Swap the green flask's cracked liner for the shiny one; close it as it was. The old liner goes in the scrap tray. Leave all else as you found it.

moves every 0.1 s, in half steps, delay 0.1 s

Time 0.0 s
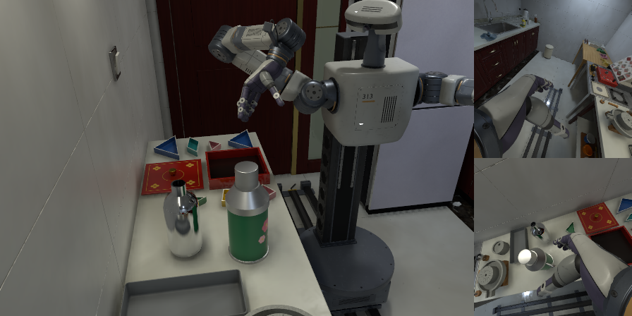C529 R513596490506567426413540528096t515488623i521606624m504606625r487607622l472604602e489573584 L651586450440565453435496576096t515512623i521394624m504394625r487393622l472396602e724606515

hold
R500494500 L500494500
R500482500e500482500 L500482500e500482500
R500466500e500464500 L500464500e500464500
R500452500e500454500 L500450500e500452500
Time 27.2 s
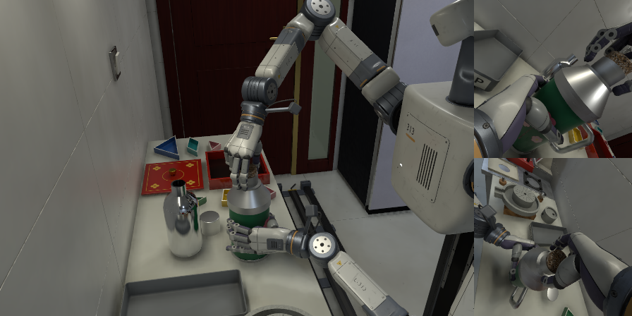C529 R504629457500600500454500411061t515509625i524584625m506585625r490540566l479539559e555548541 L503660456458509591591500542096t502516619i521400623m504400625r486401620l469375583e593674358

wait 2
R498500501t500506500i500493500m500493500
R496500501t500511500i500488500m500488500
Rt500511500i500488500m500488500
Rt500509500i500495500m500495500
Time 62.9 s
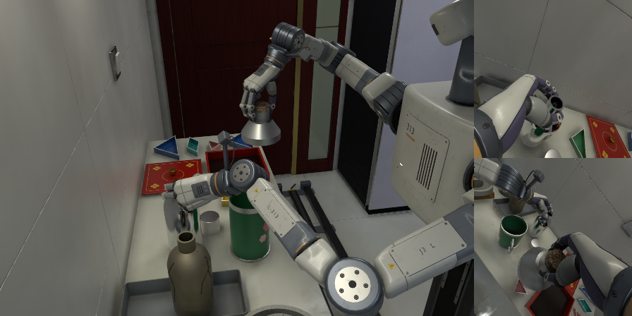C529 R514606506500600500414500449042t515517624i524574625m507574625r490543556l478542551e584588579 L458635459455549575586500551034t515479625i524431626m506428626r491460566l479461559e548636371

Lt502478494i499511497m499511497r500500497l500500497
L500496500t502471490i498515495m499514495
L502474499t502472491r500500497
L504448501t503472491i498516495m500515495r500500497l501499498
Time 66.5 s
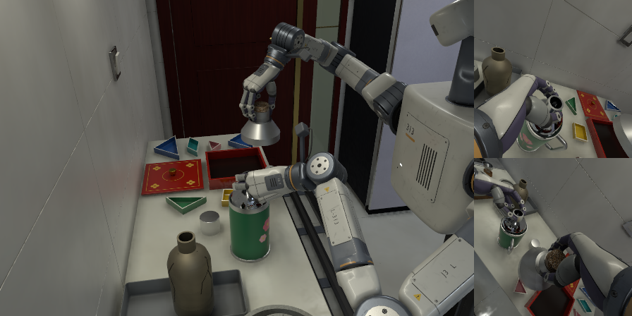C529 R514606506500600500414500449042t515517625i524574625m505574625r490543556l478542551e584588579 L503631456466549580592498540030t515477624i523433625m507430625r490458556l478458551e558643354

L500514500
hold
hold
Lt502485497i499508498m499507498
Lt499500500i500501500m500501500
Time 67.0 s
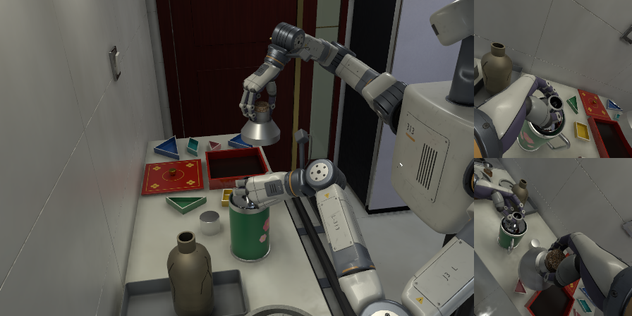C529 R514606506500600500414500449042t515517625i524574625m505574625r490543556l478542551e584588579 L503633456466549580592498540031t515477624i523433625m506430625r490458556l478458551e559644354

Lt500502500i500498500m500498500
Lt500503500i500496500m500496500
Lt500508500i500488500m500489500r500501502l500501501
Lt500514499i500483499m500485499r500503503l501503503
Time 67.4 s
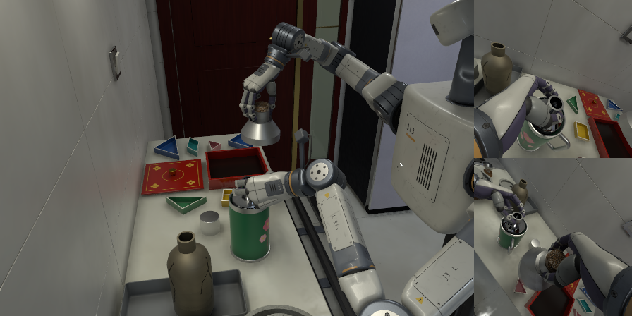C529 R514606506500600500414500449042t515517625i524574625m505574625r490543556l478542551e584588579 L503633456466549580592498540040t515482625i524428626m506426625r490458556l478458551e558644354

Lt500510500i500487500m500490500r500501506l500501504
Li500494500r500501504l500501503
Lr500500503l500501505
Lt500499500r500500502
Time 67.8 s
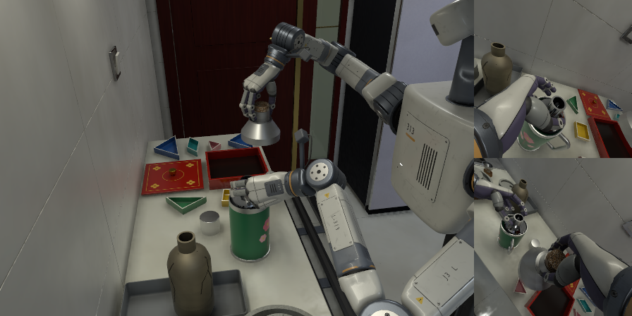C529 R514606506500600500414500449042t515517625i524574625m505574625r490543556l478542551e584588579 L503633456466549580592498540061t515492625i524415626m506415625r490460562l478460555e558644354

R499500490500498500500 L505496490r500500502l501501504
R493502473500492500500 L514484472r500500502
R489504455500488500500 L521486449505500503500r500500502
R487506443500486500500t501530492i498486497m501486495 L527502430513498506500r500500502e558516428
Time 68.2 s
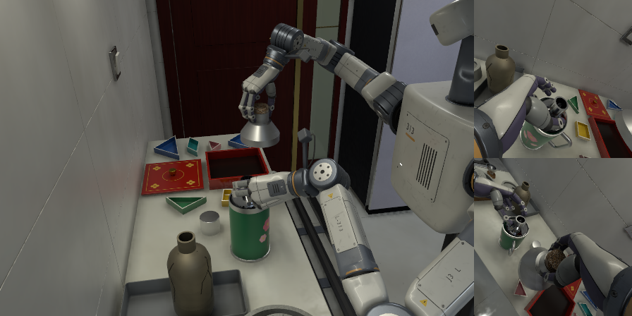C529 R513606502500600500416500445042t515517625i524574625m505574625r490543556l478542551e581585577 L506631451465548581592499540060t515491625i524415626m506416625r490460564l479461559e561644349

R487506437500486500500 L529536434522498510500e589542426
R487506437500486500500 L521570455530498515500e613568448
R488504445500488500500 L513596477533498517500e625584476
R489504455500488500500 L512604485533498517500e628586500
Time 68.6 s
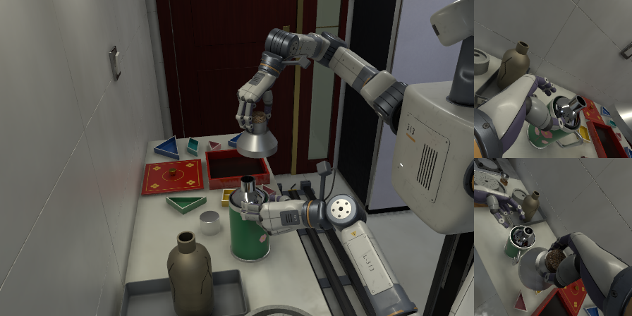C529 R510608488500600500422500437042t514517624i524573625m507574625r490543556l478542551e572577572 L510643441460528588591499541060t515491625i524415626m506416625r490460566l479461559e583656337

R494504468 L510592491530500513500e615574517
L508572493523500511500e593558526
L507546496513500508500e561536524
Rt504529492
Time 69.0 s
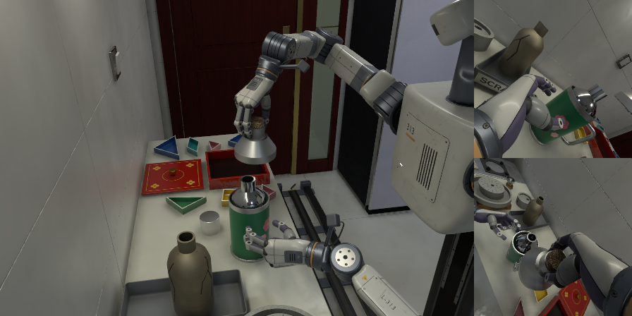C529 R509608484500600500424500435042t514517624i524573625m507574625r490543556l478542551e570575570 L512658439459509591591500541060t515491625i524415626m506416625r490460566l479461559e603669341

L500504500
R498500501500498500500
hold
R500498500
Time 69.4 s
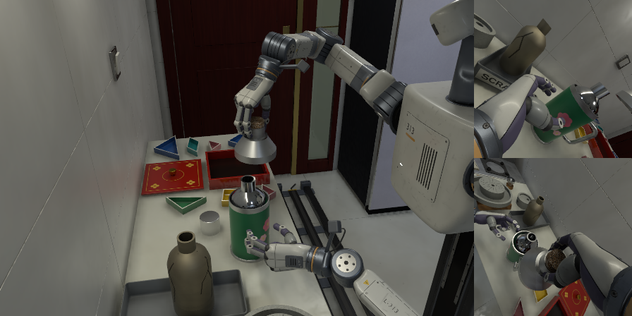C529 R509608484500600500425500434042t515517624i524574625m507574625r490543556l478542551e570575570 L512658439459509591591500541060t515491625i524415626m506416625r490460566l479461559e604669342

Rt502530492m499485496
hold
hold
Lt500505500i500493499m500497500r500500502
Lt500520498i499477494m500485497r499500512l500500505
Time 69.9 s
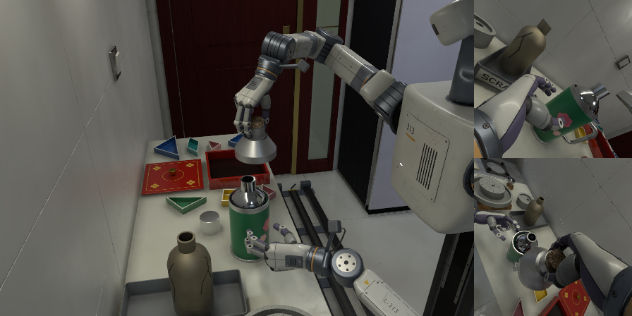C529 R509608484500600500425500434042t515517624i524574625m506574625r490543556l478542551e570575570 L512658439459509591591500541062t515491625i524414625m506415625r490460566l479461559e604669342

Lt498534492i498465488m499473494r497477541l499493529
Lt500538484i497467486m498465488r496434545l494461545
Lt499527484i498476486m498469486r497413525l491420524
Lt500514489r500437502l491424499
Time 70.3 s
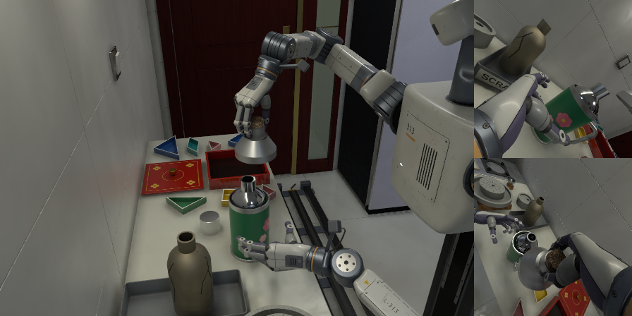C529 R509608484500600500425500434042t515517624i524574625m506574625r490543556l478542551e570575570 L512658439459509591591500541096t515529614i521376611m505379615r486404616l474425606e603669342

Lt501508493m499490494r502473492
Lt501503497m500496497r501488493l500486487
L499500503
L492502515t500500499
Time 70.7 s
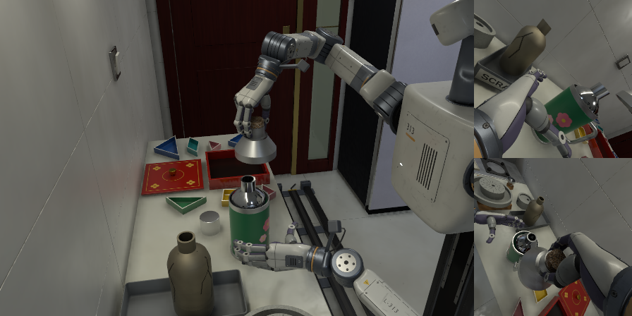C529 R509608484500600500425500434042t515517624i524574625m506574625r490543556l478542551e570575570 L512658439459509591591500541096t515537607i521371607m504369608r488371605l470379588e603669342

Rt503529493 L485504532r500498499l499496495
L479504545
L478504547e470514544
Rt502528493m500486495 L478504549e469512546
